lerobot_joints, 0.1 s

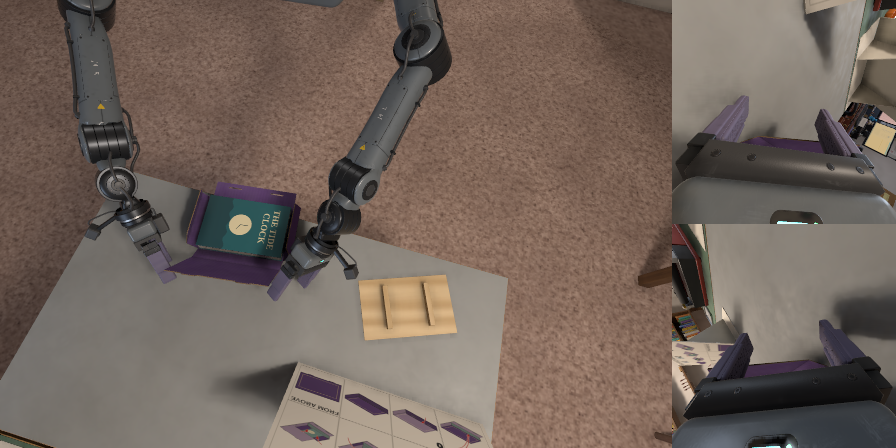R joints 94 22 -122 52 -19 15 8, 801 -159 63, 59 40 -70, -50 -50 -71, 94. L joints 93 17 -122 50 -20 15 10, 803 121 64, 58 -41 -70, 50 -51 71, 94. Torso joints 383. Base. Camera 975 200 890, -38 0 -93, -14 99 6
{"right_j1.pos": 93.8, "right_j2.pos": 21.6, "right_j3.pos": -122.2, "right_j4.pos": 51.9, "right_j5.pos": -19.3, "right_j6.pos": 15.4, "right_j7.pos": 7.8, "right_grip.pos": 100, "left_j1.pos": 93.5, "left_j2.pos": 17.1, "left_j3.pos": -122.4, "left_j4.pos": 49.8, "left_j5.pos": -19.8, "left_j6.pos": 14.7, "left_j7.pos": 9.7, "left_grip.pos": 100, "t1.pos": 383.4, "forward.pos": 0.0, "left.pos": 0.0, "turn_left.pos": 0.0}

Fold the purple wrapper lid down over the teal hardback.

{"right_j1.pos": 94.1, "right_j2.pos": 22.3, "right_j3.pos": -121.6, "right_j4.pos": 53.7, "right_j5.pos": -19.8, "right_j6.pos": 15.7, "right_j7.pos": 7.9, "right_grip.pos": 100, "left_j1.pos": 93.7, "left_j2.pos": 17.8, "left_j3.pos": -121.8, "left_j4.pos": 51.5, "left_j5.pos": -20.2, "left_j6.pos": 15.4, "left_j7.pos": 9.7, "left_grip.pos": 100, "t1.pos": 383.5, "forward.pos": 0.0, "left.pos": 0.1, "turn_left.pos": 0.0}
